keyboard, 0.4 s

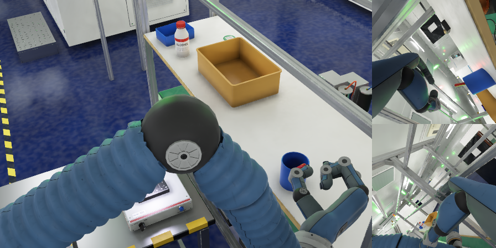R 252 484 308, -55 5 83, 82 -13 56, 154, tips 26 -17 196, 37 167 199, 7 168 200, -22 168 194. L 269 701 684, -14 -14 98, -99 9 -13, 9, tips 29 -50 176, 32 -101 178, 11 -70 119, -18 -64 106. Camera 885, -4 63 77, 100 6 0

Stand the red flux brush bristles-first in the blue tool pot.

R> s1 L> r1 s2 x1
